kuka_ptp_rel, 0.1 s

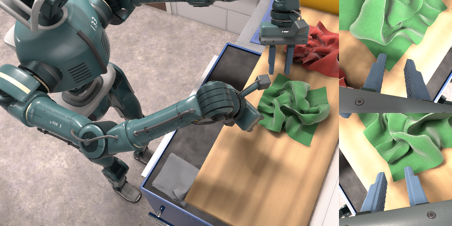R joints 94 4 -52 44 80 -87 -26, 640 13 699, 25 51 -82, 91 -42 1, 28. L joints 95 19 -50 41 82 -98 -42, 652 162 701, 22 -47 -86, -91 -42 0, 29. Torso joints 498. Base. Camera 736 -403 1417, -34 39 -86, 86 49 -12

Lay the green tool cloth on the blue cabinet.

R: PTP_REL {A1 -0.20, A2 -0.11, A3 -0.06, A4 0.16, A5 -0.12, A6 0.19, A7 0.16}
L: PTP_REL {A1 -0.19, A2 -0.13, A3 -0.02, A4 0.06, A5 -0.07, A6 0.21, A7 0.08}
